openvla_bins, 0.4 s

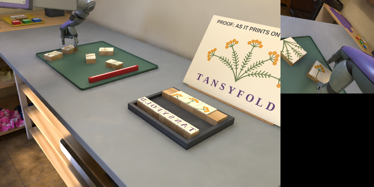R -354 -249 1325, -2 89 46, -90 -22 38, 34, tips 15 11 122, 15 84 123, 7 36 86, -9 31 78, -18 32 70. Base. Camera 443, 2 -89 -46

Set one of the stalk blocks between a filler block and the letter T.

128 140 134 128 128 128 71 128 135 128 128 123 128 128 128 128 128 128 128 128 128 128 128 128 128
